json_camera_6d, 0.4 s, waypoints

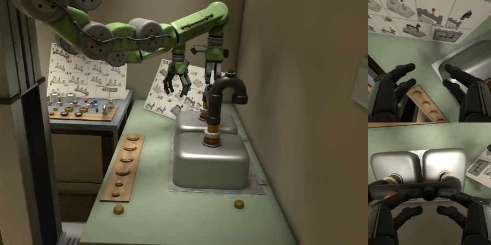R 107 -152 1247, -5 92 39, 2 -39 92, 27, tips 19 -22 131, 18 21 130, -18 21 131, -18 -22 131. L -35 -144 1517, -5 92 38, 84 25 -49, 58, tips 19 37 146, 18 -37 146, -18 -37 147, -18 37 147. Base. Camera 637, 5 -92 -38
{"right": {"position": [0.107, -0.152, 1.247], "rotation": [-0.998, -0.055, -0.005, 0.017, -0.387, 0.922], "gripper": 0.027, "thumb": [0.019, -0.022, 0.131], "index": [0.018, 0.021, 0.130], "middle": [-0.018, 0.021, 0.131], "ring": [-0.018, -0.022, 0.131]}, "left": {"position": [-0.035, -0.144, 1.517], "rotation": [0.543, -0.297, 0.785, 0.838, 0.248, -0.486], "gripper": 0.058, "thumb": [0.019, 0.037, 0.146], "index": [0.018, -0.037, 0.146], "middle": [-0.018, -0.037, 0.147], "ring": [-0.018, 0.037, 0.147]}, "base": [0.000, 0.000, 0.000]}

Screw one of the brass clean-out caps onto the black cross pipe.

{"right": {"position": [0.108, -0.179, 1.236], "rotation": [-0.998, -0.057, -0.005, 0.017, -0.386, 0.922], "gripper": 0.028, "thumb": [0.019, -0.022, 0.131], "index": [0.018, 0.022, 0.131], "middle": [-0.018, 0.021, 0.131], "ring": [-0.018, -0.022, 0.131]}, "left": {"position": [-0.035, -0.144, 1.518], "rotation": [0.543, -0.297, 0.786, 0.838, 0.249, -0.485], "gripper": 0.058, "thumb": [0.019, 0.037, 0.146], "index": [0.018, -0.037, 0.146], "middle": [-0.018, -0.038, 0.147], "ring": [-0.018, 0.037, 0.147]}, "base": [0.000, 0.000, 0.000]}
